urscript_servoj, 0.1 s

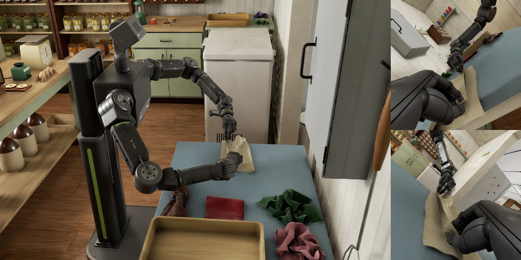R joints 39 45 -50 86 120 -51 -75, 521 -114 778, 10 50 -86, 16 84 52, 0, tips 14 37 103, 20 48 106, 5 45 104, -8 36 47, -18 35 43. L joints 73 57 -103 96 -14 32 76, 487 127 778, 11 -50 -86, -19 84 -51, 0, tips 14 -36 103, 20 -47 105, 5 -45 104, -9 -36 47, -18 -35 42. Torso joints 617. Base. Camera 561 -1469 1675, -13 87 -47, 99 13 -3
servoj([0.6886, 0.7800, -0.8710, 1.5073, 2.0985, -0.8955, -1.3073]) # right
rq_move(255) # right
set_thumb([0.014, 0.037, 0.103]) # right
set_index([0.020, 0.048, 0.106]) # right
set_middle([0.005, 0.045, 0.104]) # right
set_ring([-0.008, 0.036, 0.047]) # right
set_little([-0.018, 0.035, 0.043]) # right
servoj([1.2680, 0.9991, -1.7954, 1.6668, -0.2358, 0.5607, 1.3237]) # left
rq_move(255) # left
set_thumb([0.014, -0.036, 0.103]) # left
set_index([0.020, -0.047, 0.105]) # left
set_middle([0.005, -0.045, 0.104]) # left
set_ring([-0.009, -0.036, 0.047]) # left
set_little([-0.018, -0.035, 0.042]) # left
set_torso([0.617])
set_base([0.000, 0.000, 0.0000])

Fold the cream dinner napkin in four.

servoj([0.7138, 0.7888, -0.8977, 1.5186, 2.0609, -0.8933, -1.2617]) # right
set_thumb([0.014, 0.042, 0.101]) # right
set_index([0.018, 0.042, 0.104]) # right
set_middle([0.004, 0.043, 0.103]) # right
set_ring([-0.009, 0.037, 0.047]) # right
servoj([1.3138, 0.9946, -1.8400, 1.6811, -0.2758, 0.5362, 1.3729]) # left
set_thumb([0.014, -0.040, 0.101]) # left
set_index([0.019, -0.042, 0.104]) # left
set_middle([0.005, -0.042, 0.103]) # left
set_little([-0.018, -0.035, 0.043]) # left
